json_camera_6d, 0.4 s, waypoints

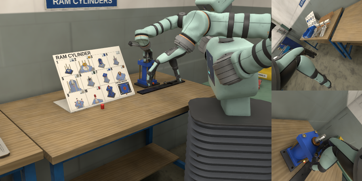R 73 -169 1762, -1 94 33, 54 -27 80, 11, tips 14 23 90, 14 57 92, 5 36 62. L 90 -28 895, -1 94 33, 96 -7 25, 81, tips 13 10 103, 18 -89 104, 3 -90 105. Base. Camera 576, 1 -94 -33
{"right": {"position": [0.073, -0.169, 1.762], "rotation": [-0.840, -0.189, 0.509, 0.543, -0.269, 0.795], "gripper": 0.011, "thumb": [0.014, 0.023, 0.090], "index": [0.014, 0.057, 0.092], "middle": [0.005, 0.036, 0.062]}, "left": {"position": [0.090, -0.028, 0.895], "rotation": [-0.264, -0.320, 0.910, 0.964, -0.075, 0.253], "gripper": 0.081, "thumb": [0.013, 0.010, 0.103], "index": [0.018, -0.089, 0.104], "middle": [0.003, -0.090, 0.105]}, "base": [0.000, 0.000, 0.000]}

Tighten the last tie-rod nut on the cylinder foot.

{"right": {"position": [0.074, -0.168, 1.761], "rotation": [-0.653, -0.257, 0.713, 0.758, -0.206, 0.619], "gripper": 0.011, "thumb": [0.014, 0.023, 0.090], "index": [0.014, 0.057, 0.091], "middle": [0.005, 0.037, 0.062]}, "left": {"position": [0.090, -0.028, 0.895], "rotation": [-0.264, -0.319, 0.910, 0.964, -0.074, 0.254], "gripper": 0.081, "thumb": [0.013, 0.010, 0.103], "index": [0.018, -0.089, 0.104], "middle": [0.003, -0.090, 0.105]}, "base": [0.000, 0.000, 0.000]}
